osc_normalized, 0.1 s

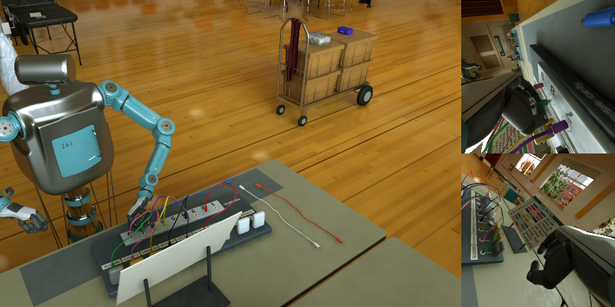R 472 -351 293, 34 16 -93, 84 39 37, 9, tips 17 30 106, 18 64 108, 7 43 74. L 507 23 69, 79 -21 -57, 26 96 1, 2, tips 18 -34 106, 20 -56 109, 7 -45 62. Base. Camera 1620 -679 1244, -56 63 -53, 75 66 0

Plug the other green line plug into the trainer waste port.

[0.000, 0.000, 0.000, 0.000, 0.000, 0.000, 0.80, 0.000, 0.000, 0.000, 0.000, 0.000, 0.000, 0.000, 0.000, 0.000, 0.004, -0.005, -0.006, 0.000, 0.000, 0.000, 1.00, 0.000, 0.000, 0.000, 0.000, 0.000, 0.000, 0.000, 0.000, 0.000, 0.000, 0.000, 0.000]
